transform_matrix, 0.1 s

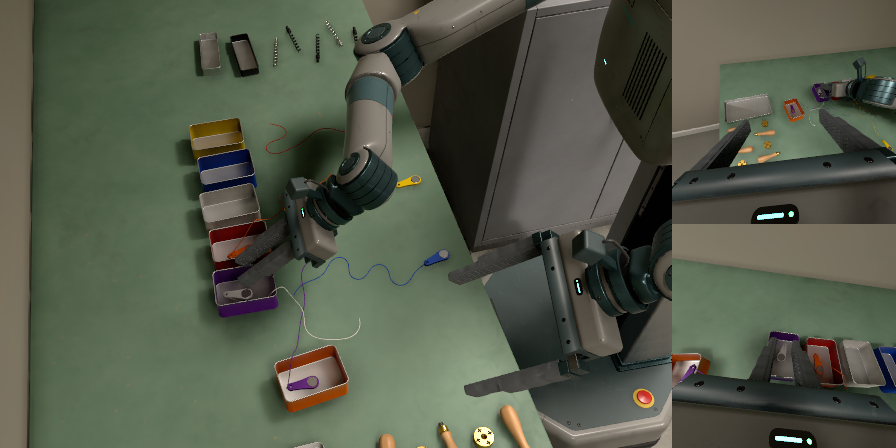R 763 121 900, 75 2 -67, 2 -100 0, 28. L 506 406 1114, 71 -21 -67, -11 -98 18, 128. Camera 731 818 1896, -10 -60 -79, -98 18 -1
right matrix: 0.665 0.019 0.746 0.763 0.011 -1.000 0.016 0.121 0.747 -0.002 -0.665 0.900; gripper: 0.028
left matrix: 0.691 -0.112 0.714 0.506 0.055 -0.977 -0.206 0.406 0.721 0.182 -0.669 1.114; gripper: 0.128

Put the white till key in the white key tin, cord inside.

right matrix: 0.665 0.019 0.746 0.763 0.011 -1.000 0.016 0.121 0.746 -0.002 -0.665 0.899
left matrix: 0.690 -0.112 0.715 0.506 0.055 -0.977 -0.206 0.407 0.722 0.181 -0.668 1.114
